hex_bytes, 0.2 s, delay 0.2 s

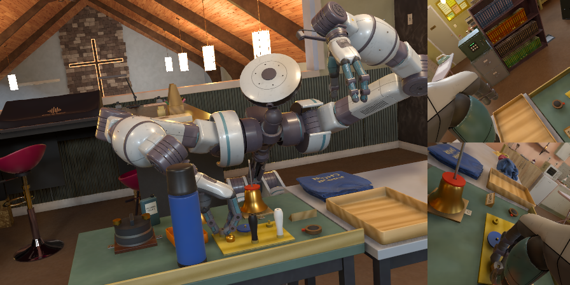R -31 449 1082, 1 100 0, 100 -1 -8, 10, tips 21 42 153, 33 72 154, 9 73 154. L 368 139 1212, 0 100 0, -19 0 98, 119, tips 21 14 152, 30 -130 154, 6 -130 154. Base. Camera 483, -2 19 98, 99 11 0

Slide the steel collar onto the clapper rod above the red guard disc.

81681275E800800800FFF800800800800800800800800800800800800800800800000800800800800800800800800800800800800
